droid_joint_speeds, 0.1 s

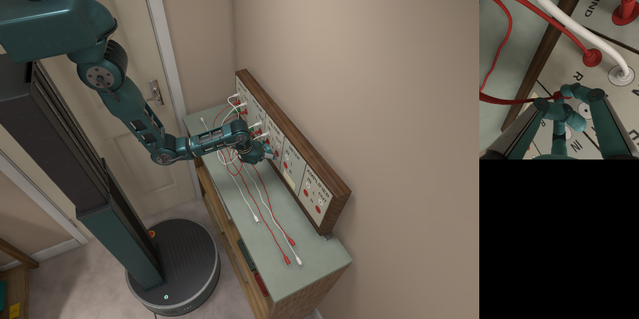R joints 15 7 100 3 -97 -17, 542 -78 982, 78 5 -63, 63 4 78, 21, tips 0 29 106, 10 6 150, -13 8 152. Torso joints 836. Base. Camera 151 -727 1864, 23 59 -77, 92 -39 -2

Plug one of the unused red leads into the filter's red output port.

[-0.03, 0.08, -0.10, -0.01, 0.02, 0.03, 0.96, 0.000, 0.000, 0.000, 0.000, 0.000, 0.000, 0.000, 0.000, 0.000, 0.000, 0.000, 0.000, 0.00]
